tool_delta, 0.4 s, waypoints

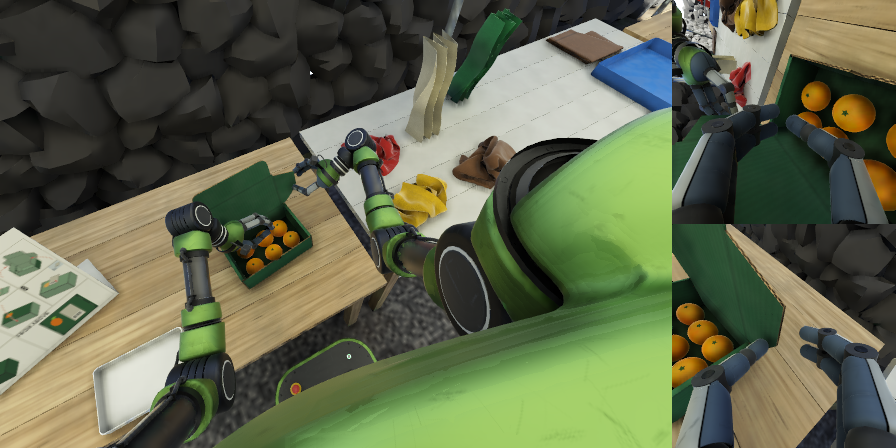R -124 715 572, -86 48 18, 8 -22 97, 34, tips 0 -26 146, 12 25 146, -12 25 147. L -205 730 395, 67 55 49, -30 81 -51, 7, tips 0 11 142, 12 -13 144, -12 -14 144. Base. Head -29 60. Camera 1669, 0 87 49, 100 0 0

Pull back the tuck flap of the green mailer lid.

R501499500501500500501t500500500i500500501m500500500 L497488489525489447514t500509503i500495502m500495503 B500500500
